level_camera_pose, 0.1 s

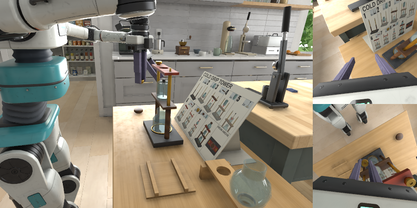R -59 180 761, 0 100 0, 43 0 90, 27. L 23 236 1058, 60 79 -13, -21 0 -98, 80. Base. Camera 448, 1 35 94, 100 -3 0
R485545440500600500543500590027 L506559515560579487479500402080 B500500500

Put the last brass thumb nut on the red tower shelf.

R491535436500600500539500592017
